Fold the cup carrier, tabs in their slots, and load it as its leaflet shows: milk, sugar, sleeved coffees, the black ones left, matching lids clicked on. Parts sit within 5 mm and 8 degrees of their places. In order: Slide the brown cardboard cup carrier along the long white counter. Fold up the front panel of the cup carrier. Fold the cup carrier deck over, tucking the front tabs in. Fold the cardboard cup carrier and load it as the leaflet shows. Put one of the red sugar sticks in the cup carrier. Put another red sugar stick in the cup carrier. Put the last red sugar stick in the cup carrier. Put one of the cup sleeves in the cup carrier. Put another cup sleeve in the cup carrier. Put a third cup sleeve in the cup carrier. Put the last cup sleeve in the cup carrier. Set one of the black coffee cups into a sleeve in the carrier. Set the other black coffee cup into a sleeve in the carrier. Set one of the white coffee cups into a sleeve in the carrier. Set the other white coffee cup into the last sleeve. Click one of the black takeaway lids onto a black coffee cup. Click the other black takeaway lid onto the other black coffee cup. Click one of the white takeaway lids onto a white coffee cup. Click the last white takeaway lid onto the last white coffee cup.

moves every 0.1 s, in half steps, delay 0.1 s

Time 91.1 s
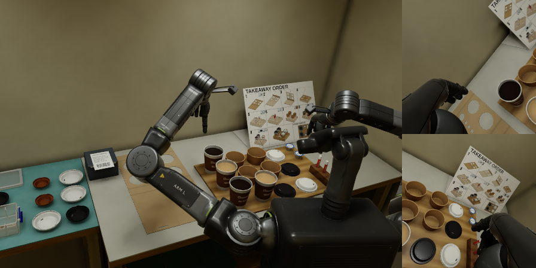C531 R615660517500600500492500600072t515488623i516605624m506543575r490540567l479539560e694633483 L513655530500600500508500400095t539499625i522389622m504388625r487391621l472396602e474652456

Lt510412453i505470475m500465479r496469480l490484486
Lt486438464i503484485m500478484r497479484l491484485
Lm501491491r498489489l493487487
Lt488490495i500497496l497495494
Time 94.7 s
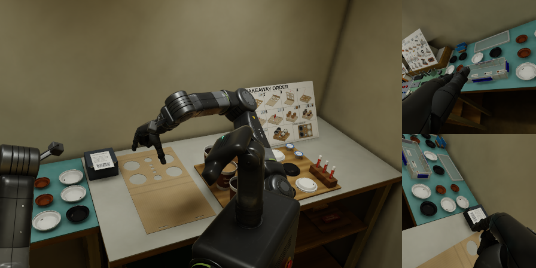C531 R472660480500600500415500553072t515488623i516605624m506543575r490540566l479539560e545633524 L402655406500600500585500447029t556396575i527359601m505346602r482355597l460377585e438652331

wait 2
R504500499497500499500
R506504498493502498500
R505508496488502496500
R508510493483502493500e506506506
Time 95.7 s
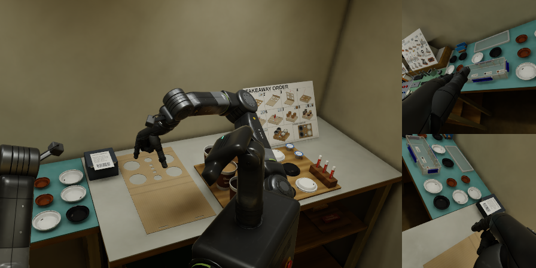C531 R474663477507598480418517554072t515488623i516605624m506543575r490540566l479539560e547635525 L402655406500600500585500447029t556396575i527359601m505346602r482355597l460377585e438652331

R514512480454510485500e514520514
R515506476447512483500e514522514
R514496474444516482500e516524515
R512490474440518481500e516526515
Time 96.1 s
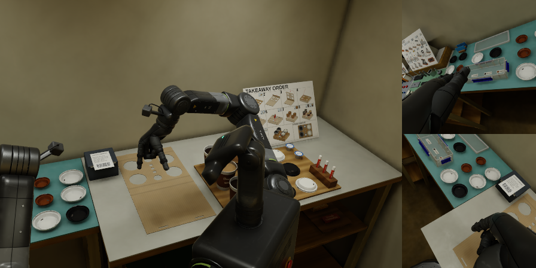C531 R477665471514584448425544550072t515488623i515606624m506543575r490540566l479539560e549639528 L402655406500600500585500447029t556396575i527359601m505346602r482355597l460377585e438652331

R509480478435520479500e521526516
R505468483429524479500e523530517
R500456489425528476500e525530516
R490440495418532474500e524528515
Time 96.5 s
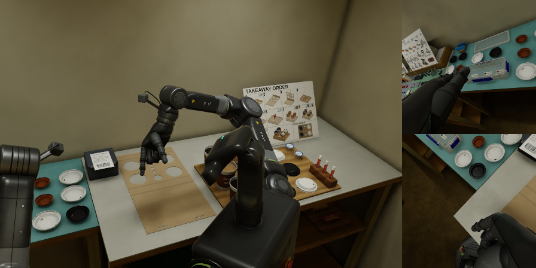C531 R478659465513549414441574532072t515488623i515606624m506543575r490540566l479539560e553644531 L402655406500600500585500447029t556396575i527359601m505346602r482355597l460377585e438652331

R475428501413542472500e524526513
R454414513406554464500e521526511
R432408523401564455500e513514506
R422416530403566450500e510506503
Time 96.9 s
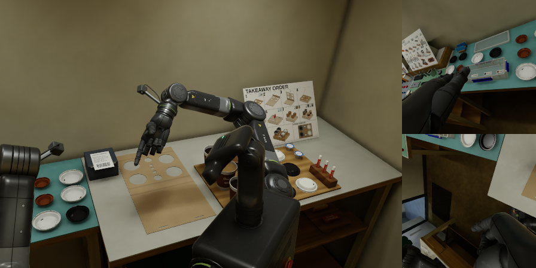C531 R470641466486488402465593494072t515488623i515606624m506543575r490540566l479539560e558649534 L402655406500600500585500447029t556396575i527359601m505346602r482355597l460377585e438652331

R419428540408564446500e504500501
R422440549407558444500e504494499
R423452564402556442500e506490498
R429470575400552442500
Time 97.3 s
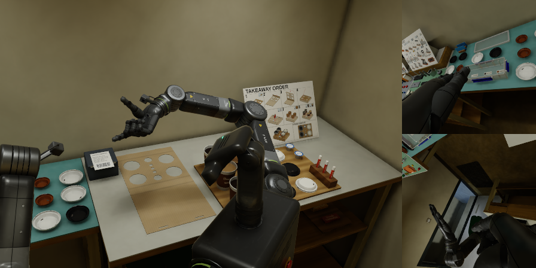C531 R451626477436449442487581443072t515488623i515606624m506543575r490540566l479539560e559649534 L402655406500600500585500447029t556396575i527359601m505346602r482355597l460377585e438652331

R435482585397550444500
R443498595391550446500
R449508606387550452500
R453518617387552458500
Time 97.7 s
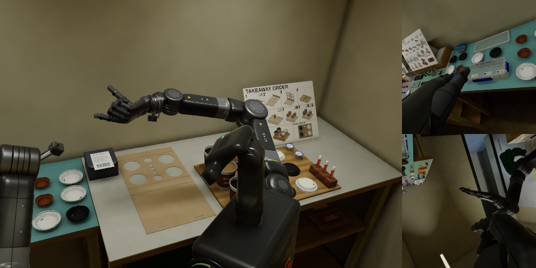C531 R436624498407463506482528406072t515488623i515606624m506543575r490540566l479539560e560647533 L402655406500600500585500447029t556396575i527359601m505346602r482355597l460377585e438652331

R453520630390558465500
R455520640399562473500
R461520644410568481500e460474483
R471522644418572485500
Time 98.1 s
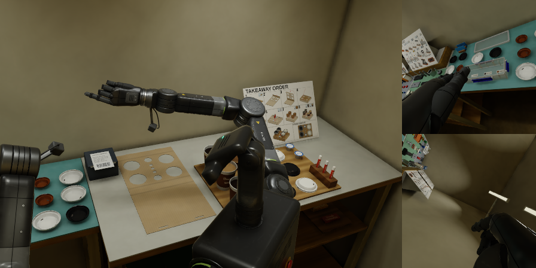C531 R426630527417509555445467423072t515488623i515606624m506543575r490540566l479539560e557645532 L402655406500600500585500447029t556396575i527359601m505346602r482355597l460377585e438652331

R488522632425574487500
R504526616430572489500e447470472
R519528593436568489500e453470470
R532530578439566490500e455472470
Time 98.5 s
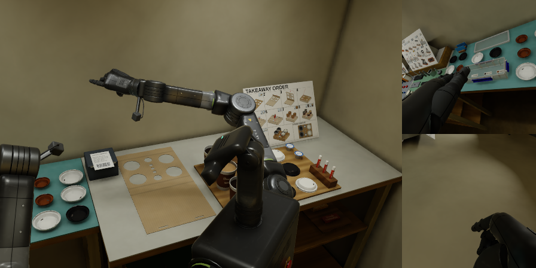C531 R426638554454551573416448483072t515488623i515606624m506543575r490540566l479539560e547639527 L402655406500600500585500447029t556396575i527359601m505346602r482355597l460377585e438652331

R543536561440564492500e460476472
R553538547438564495500e467478474
R560538531441558496500e477480478
R563536520444552497500e483484483
